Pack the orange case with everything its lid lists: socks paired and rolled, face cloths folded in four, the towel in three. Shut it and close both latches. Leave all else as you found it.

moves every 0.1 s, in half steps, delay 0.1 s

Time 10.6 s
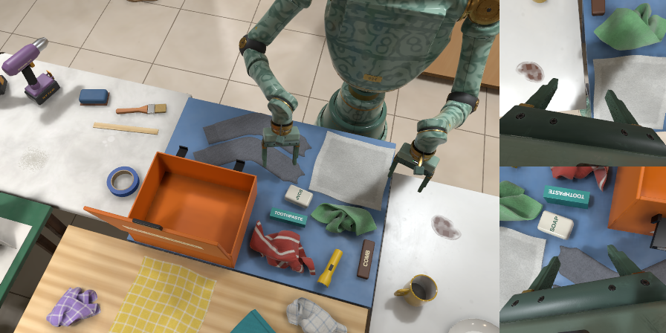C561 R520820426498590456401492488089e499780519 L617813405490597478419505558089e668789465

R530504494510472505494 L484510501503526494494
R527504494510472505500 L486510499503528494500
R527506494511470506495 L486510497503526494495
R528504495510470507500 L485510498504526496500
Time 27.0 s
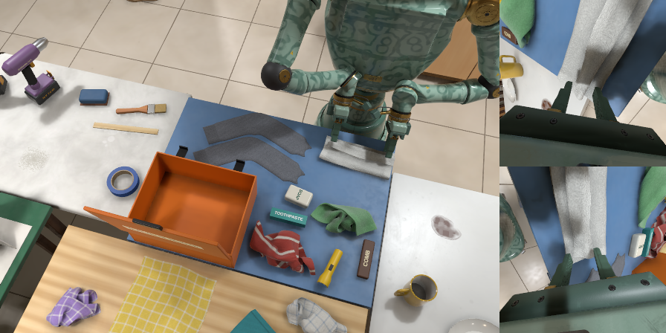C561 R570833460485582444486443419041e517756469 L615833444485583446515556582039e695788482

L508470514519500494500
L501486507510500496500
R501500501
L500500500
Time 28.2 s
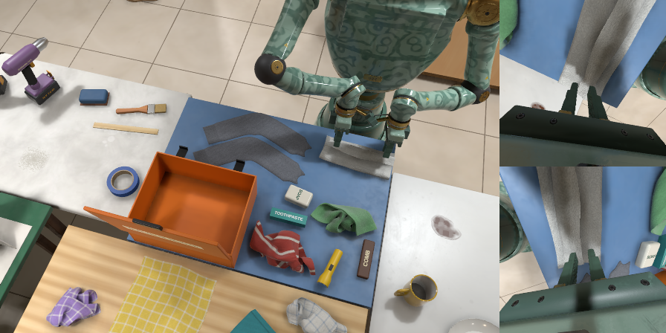C561 R571829452491595470483469407011e512746466 L611828440493596474518526595010e682792480

R504510466530500491490 L477518472524500494491
R506518465530500491500 L478526471526500492500
R507520466530500491500 L480528472526500492500
R504518477521500494500 L485522481517500495500
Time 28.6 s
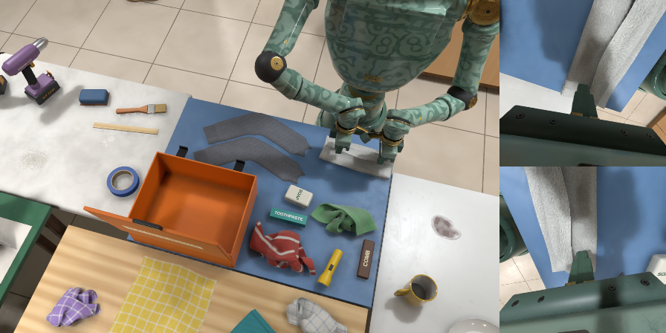C561 R572832444498600493481493402000e512742465 L606832434499600494519506598000e670792473

R502514490 L493516493
R500512500 L499512499
R500512503 L501512501
R500514500 L500512500
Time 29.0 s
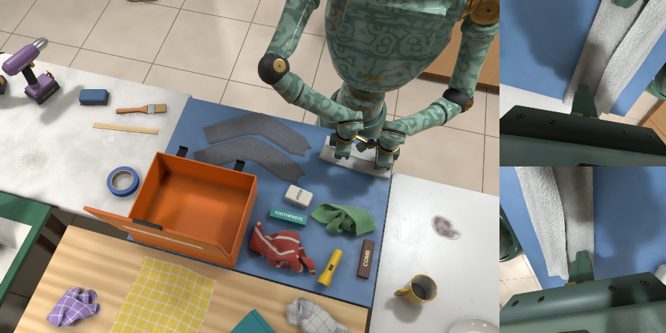C561 R573835442500600500481500402000e514744464 L605836432500600499519501598000e665791470

R500514500 L500514500
R499514501 L500514500
R500512503 L500512503
R501508501 L501508501
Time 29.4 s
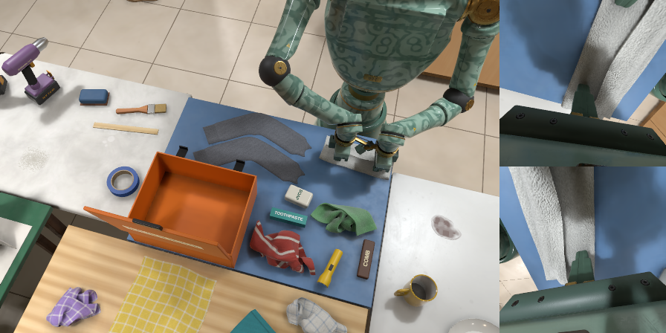C561 R573839442500600500481500402000e515746465 L604839432500600499519501598000e666791470

R500504500 L500504500
hold
hold
R501498501 L500498503
R503494506 L503496506
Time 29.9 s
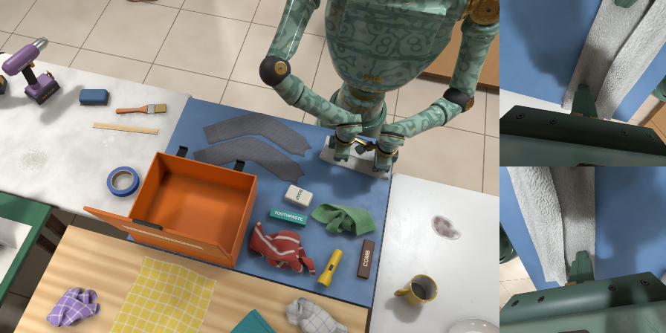C561 R573839442500600500481500402000e515747465 L604840432500600499519501598000e666791470

R505496514 L504498513
R506498521 L506498519
R508498526 L508498523
R509498524 L508500523
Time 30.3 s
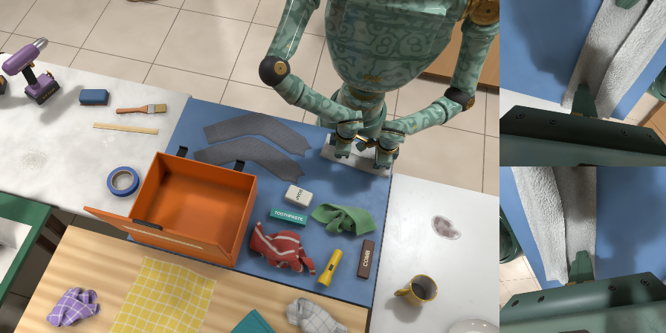C561 R574839445500600500481500402000e515747465 L605839435500600499519501598000e667792472

R508500523 L508500520
R508500523 L508500520
R509500524 L506500521
R509500524 L508500523
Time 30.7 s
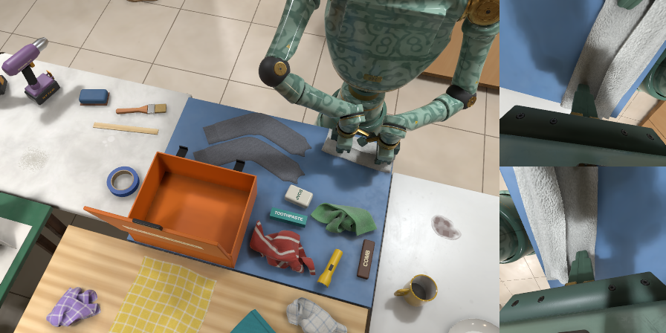C561 R576839450500600500481500402000e515747465 L607839439500600499519501598000e670793475

R509500524 L508500523
R509500524 L506500521
R508498526 L506500521
R508498523 L508500520
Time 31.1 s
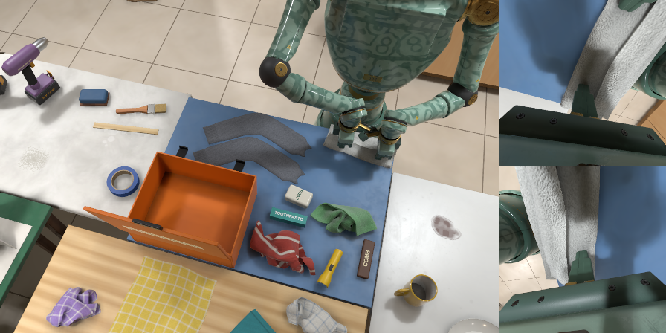C561 R578839456500600500481500402000e515748466 L609839444500600499519501598000e672793478

R505500514 L505500512
L501500504
hold
hold
R497502491 L496502493
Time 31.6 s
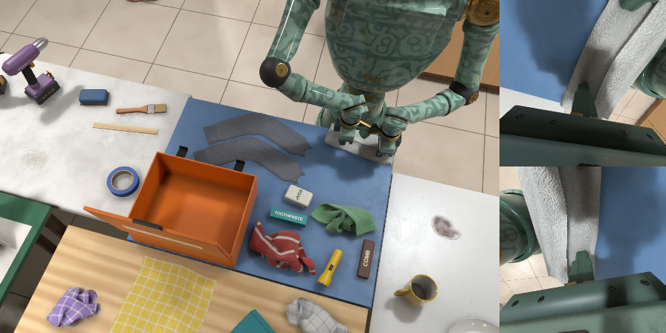C561 R578839458500600500481500402000e515749466 L609839446500600499519501598000e673794480

R494504481 L494504481
R488504470 L488504470
R484502463 L486502464
R483500458 L486502461
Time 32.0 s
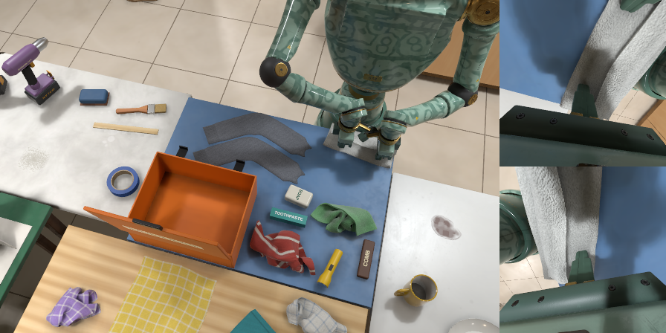C561 R577839454500600500481500402000e515749466 L608840443500600499519501598000e671793477

R483500458 L486500461
R484500460 L486500461
R484500460500500500500 L486502461
R484502460e503492494 L484502463
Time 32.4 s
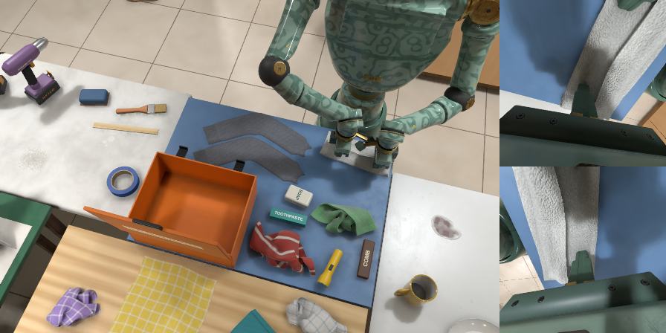C561 R574839445500600500481500402000e515747465 L605840434500600500519500598000e667792471

R484502460 L483500461
R483500458 L484500460
R484500460 L486502461
R484502460 L486502461
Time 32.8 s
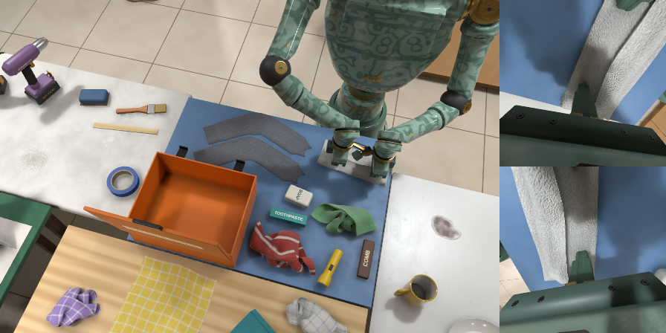C561 R570839436500600500481500402000e515746464 L601840426500600500519500598000e662789465

R484502460 L486500461
R484502460 L484500463
R484500463 L486502464
R491500478 L491502478
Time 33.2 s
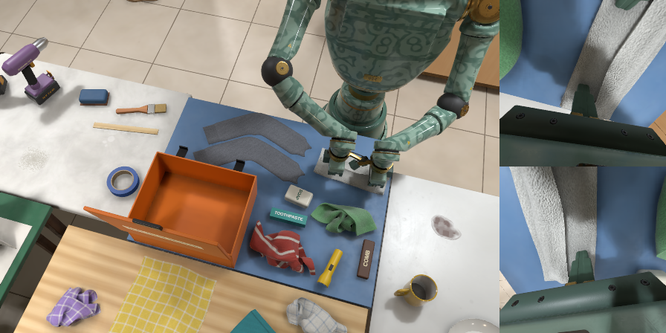C561 R567839427500600500481500402000e517747464 L598840417500600500519500598000e657786460

L497500494
hold
hold
R500502500
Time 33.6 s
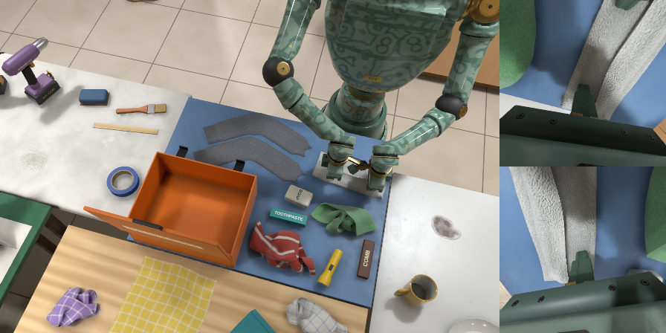C561 R565839425500600500481500402000e517747464 L597840414500600499519501598000e655784458

R500502500504500499500 L500502500506500500500
R500500500511500498500 L500502500513500499500
R501502499517500498500 L500502500519500496500
R501502499520500495500 L501502501520500495500
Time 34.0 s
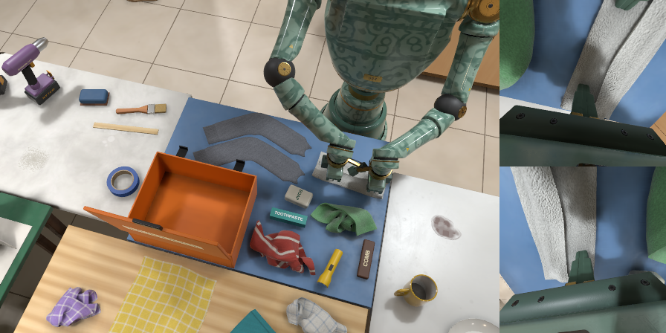C561 R565839424501600506481506402000e518747464 L597840414501600506519494598000e653784457

R500500503516500496510 L500500503516500496510
R501500507507500499509 L501502507507500499509
R501500510501500501516 L503502509501500501510
R501502510497500500500 L504502510499500501500
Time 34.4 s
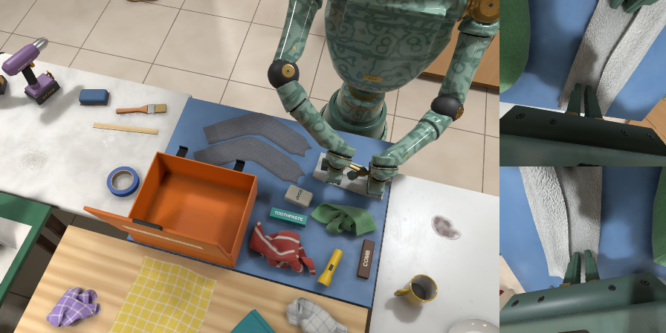C561 R566839425503599515481515403008e521749463 L597840415503599514519485597008e650781454

R501502510494500500514 L504502510494500500509
R501502510493500501500 L502504511493500501500
R501502510491500503508 L502504511493500501508
R502502511494500503500 L504502513494500500500
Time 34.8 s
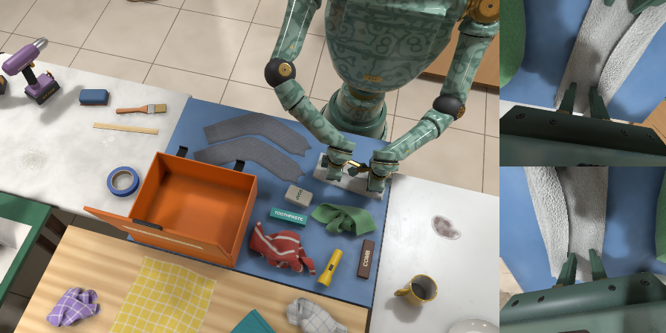C561 R566839427503599510481511402032e519748464 L597839417502599510519490598032e652783456

R502502511496500501508 L504502513496500501507
R502502511 L502504511496500501500
R502502511497500500508 L502504511497500500508
R502502511 L502502511
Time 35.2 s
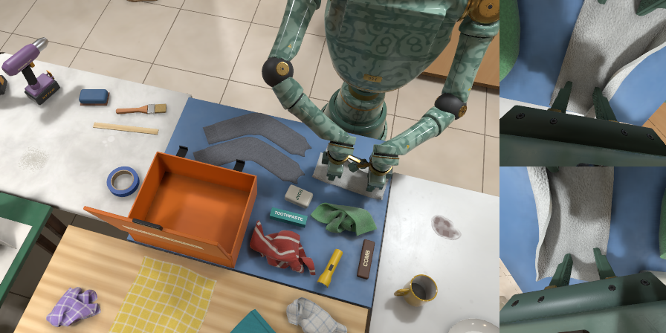C561 R567839429502600507481507402048e517747464 L598840419501600506519494598047e655785459

R501502510499500501508 L502502511500500500508
R501502510499500501500 L502502511499500501500
R501502510 L503504509
R501502507500500500500 L503502506
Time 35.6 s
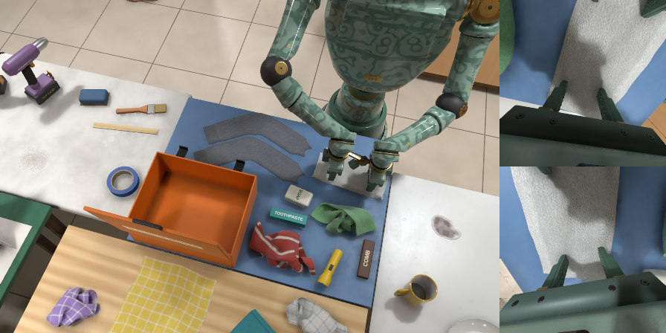C561 R567839431501600505481505402057e516747464 L598840421500600504519496598056e656786460

L501502504
hold
hold
R500476500496500501500e492476494 L507474499494500500500e504504507
R501452499491502503497 L514448495490500501504
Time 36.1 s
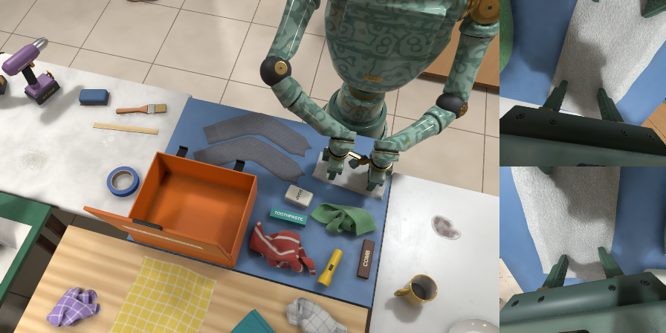C561 R567838431501600504481504402057e516747465 L598839421500600504519496598056e657787461

R503460500493512501500 L524452494494502505500
R504480502497524500500 L533468494501504510505
R506488500500528500500 L537474493504504510500
R506488500501528501497 L537476493504504510503
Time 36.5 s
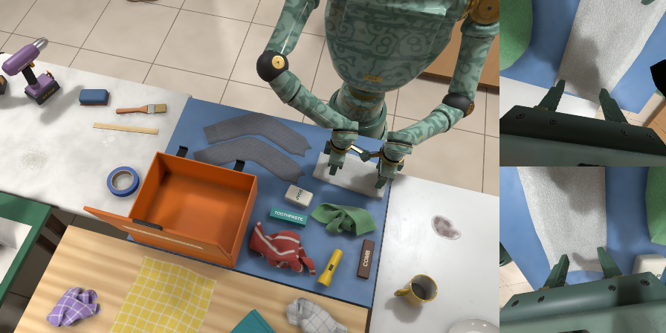C561 R567831431500600499469500405054e513741463 L604829419495600500520501598064e662788462

R504488502500530500500 L537476496504504510500
R504488502500530500500 L537474496502504511505
R504488502500528500500 L536474494502506511500
R507488502500528500496 L536476494504506510504
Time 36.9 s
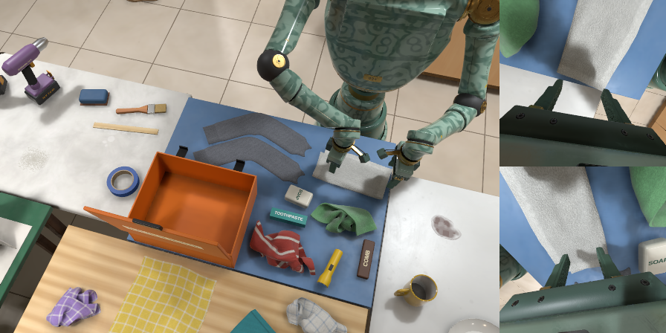C561 R568829431500600500448500414051e514739463 L612824418486599503524500597072e672787462

R504488502500530500500 L536476494504504510500
R504488502500530500500 L536474494502504511503e531494504
R504490502500528500500 L536474494502504511500
R507490502500528500500 L533476494503504509504
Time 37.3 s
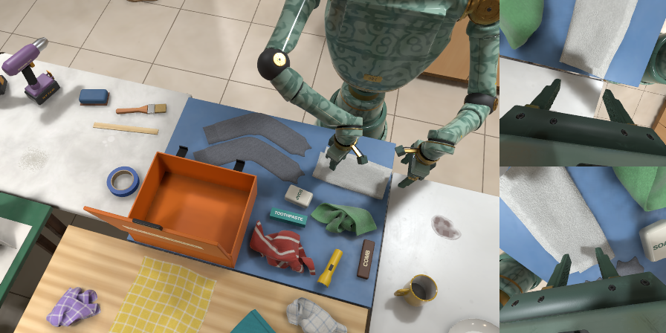C561 R570826431500600500430500428047e514737462 L620818416478597506527500596079e680786462

R508496500500530500500 L526478495503504509500
R511502498500530500497 L517480495504504510503
R514504498500530500500 L514482495504502510500
R514504498500530500500 L514482495504502510503
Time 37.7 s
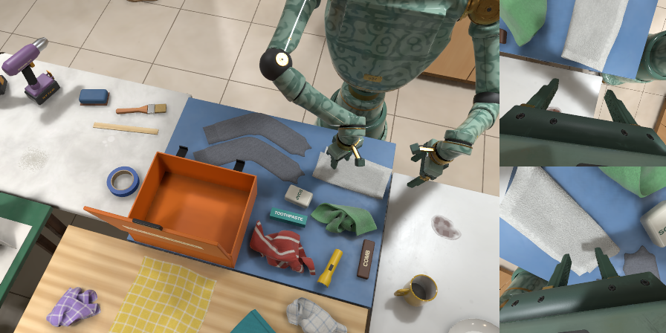C561 R572826431500600500416500446044e515736461 L625814415471595509530500595086e686784462

R514504498500530500500 L514482495503502509500
R514504498500530500500 L514480495503502509504
R513504499500532500500 L514480495504504510500
R513504499500532500500 L514482495504504510503
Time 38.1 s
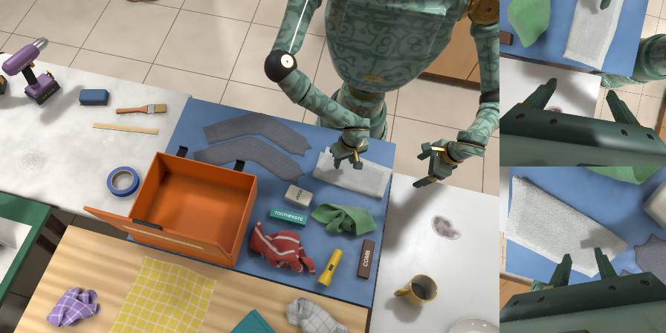C561 R575827430500600500405500468044e519737460 L629810414465593511532500595093e690782462

R514504498500530500500 L513482496503502509500
R514504498500530500500 L513482496503502509503e509496497
R514504498500532500500e516496494 L514480495504502510500e509496497
R514504498500532500497 L514480495504502510504
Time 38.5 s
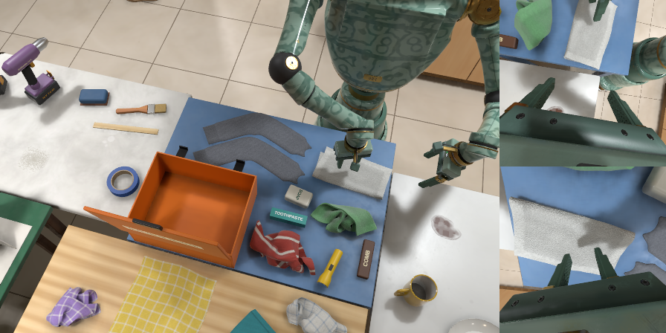C561 R578828430500600500400500492044e522737459 L631806413458590515534500594099e693780461

R514504498500530500500 L514482495503502509500
R514504498500530500500 L514482495503502509503
R514504498500530500500 L514480495504502510500
R513504499500530500500 L514480495504504510504
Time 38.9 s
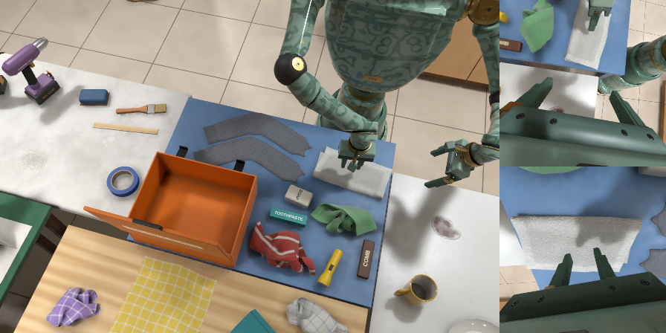C561 R581829429500600500401500516041e526737458 L635801411452586517535501594106e696778460

R514504498500530500500 L514480495504504510500
R511504498499528499500 L512482495503502509500
R507502499499518499500 L507488496
R503500500500506500500 L501496501501500501500
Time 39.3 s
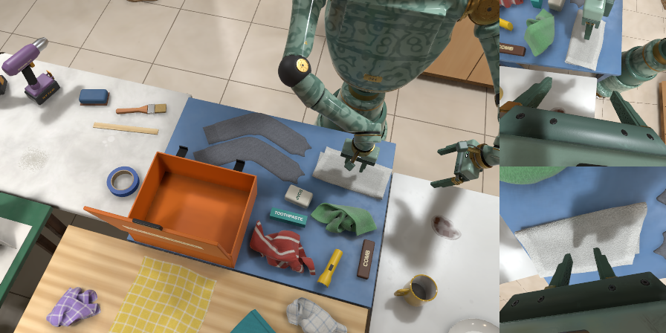C561 R584830428500600500407500537041e528738457 L638798410447582520537501593110e699776459

hold
hold
R501522501500500500504 L500498500
R503544500
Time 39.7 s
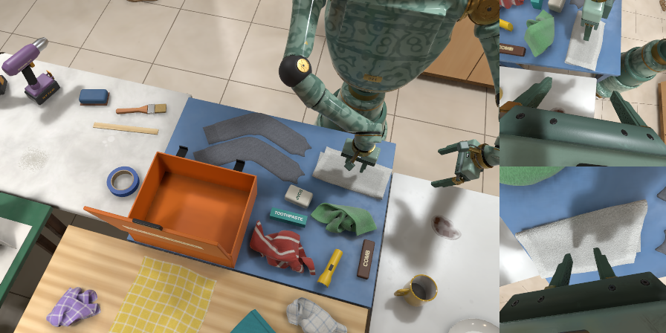C561 R584831428500600500408500538041e529738457 L638797410446582521537500593110e699776459

R501538501
R500522500
R500516500
R500514500
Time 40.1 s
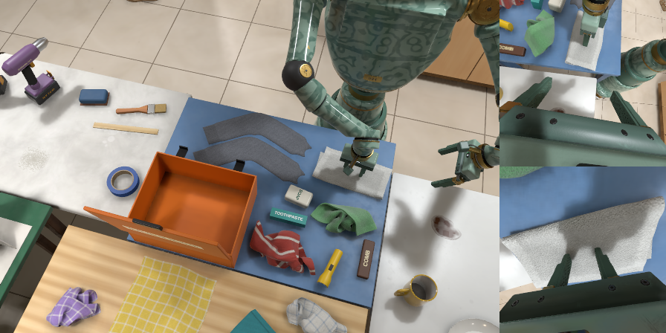C561 R584838428500600501408500538045e531744458 L638797410447582521537500593110e699776459

R500508503
hold
hold
R499504501500500500490
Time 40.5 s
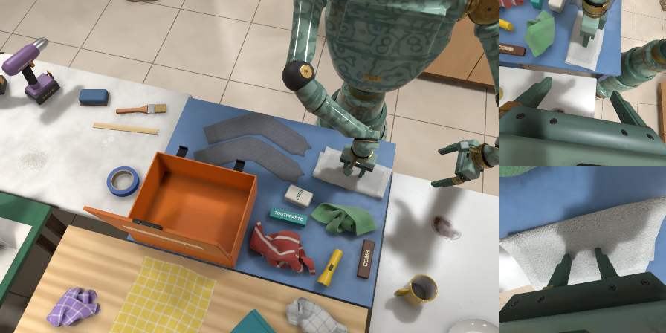C561 R584839428500600500408500538045e532745458 L638797410447582521537500593110e699776459

R499504501500500500490
R499504501500500500490
hold
R500504503500500500492
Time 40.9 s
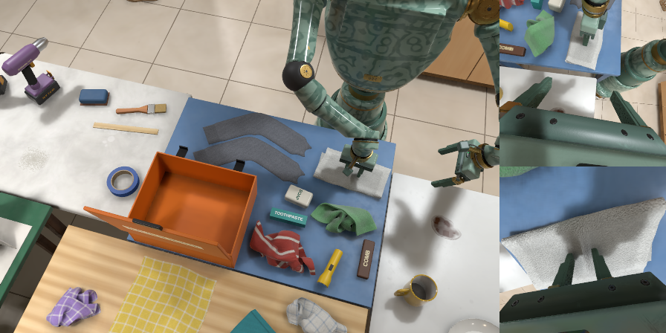C561 R584839428500600500408500538033e532745459 L638797410447582521537500593110e699776459

hold
hold
R499504501500500500491
hold
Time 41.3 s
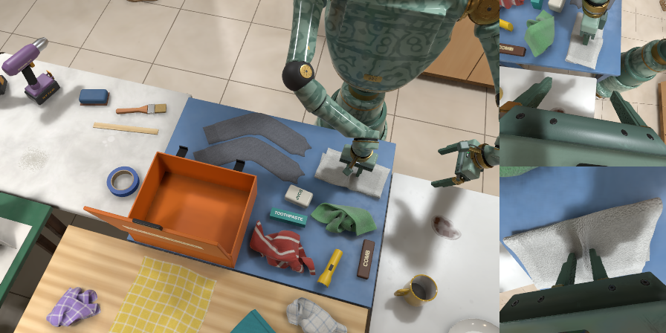C561 R584839428500600500408500538018e532745459 L638797410447582521537500593110e699776459

hold
R500504500501500501492
hold
L500500500
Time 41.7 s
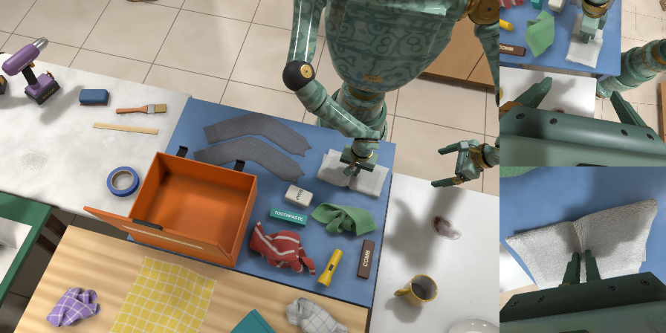C561 R584839428500600500408500538011e532745458 L638797410447582521537500593110e699776459

hold
R500504503500500500495
R500504503500500500495
hold
hold
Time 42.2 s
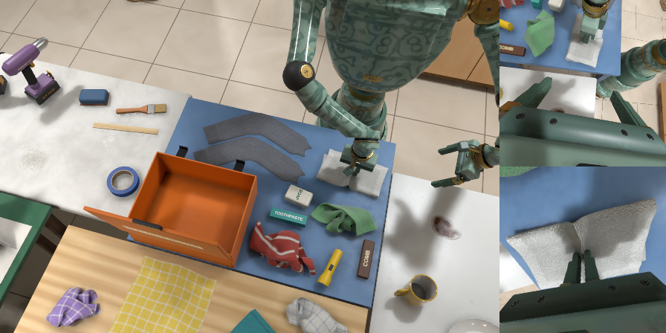C561 R584839428500600500408500538009e532745458 L638797410447582521537500593110e699776459

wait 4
R499492501
R499480501
R500474500
R500472500
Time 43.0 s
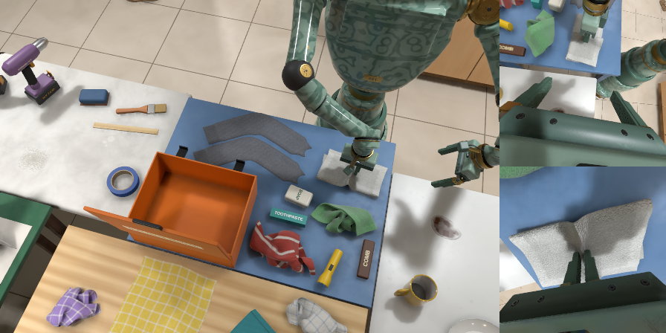C561 R584837428500600500408500538008e531743458 L638797410447582521537500593110e699776459

R499470501
R499470501
R500472500
R501474501
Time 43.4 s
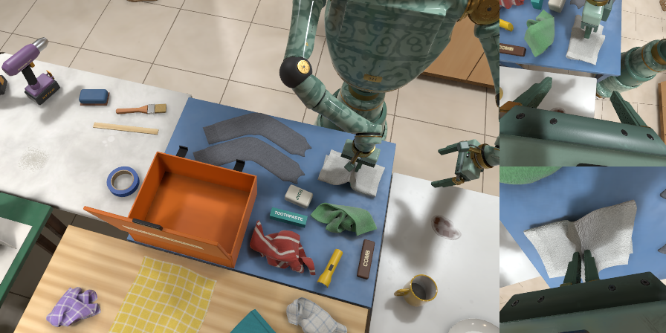C561 R584831428500600500408500538008e529739457 L638797410447582521537500593110e699776459

R500482500
hold
hold
hold
R501500501
